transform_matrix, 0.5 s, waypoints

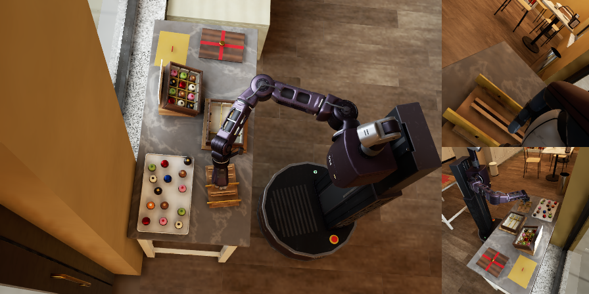R 520 -59 871, 0 0 -100, 16 99 0, 7, tips 13 25 105, 13 53 105, 5 37 62, -8 34 55, -18 33 50. Base. Camera 760 400 2683, -14 -32 -94, -98 20 8
matrix: -0.987 0.161 -0.003 0.520 0.161 0.987 -0.004 -0.059 0.003 -0.004 -1.000 0.871; gripper: 0.007; thumb: 0.013 0.025 0.105; index: 0.013 0.053 0.105; middle: 0.005 0.037 0.062; ring: -0.008 0.034 0.055; little: -0.018 0.033 0.050
base: 0.000 0.000 0.000

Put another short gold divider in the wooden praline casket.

matrix: -0.987 0.161 -0.005 0.519 0.161 0.987 -0.003 -0.060 0.004 -0.004 -1.000 0.863; index: 0.013 0.054 0.105; middle: 0.005 0.036 0.062
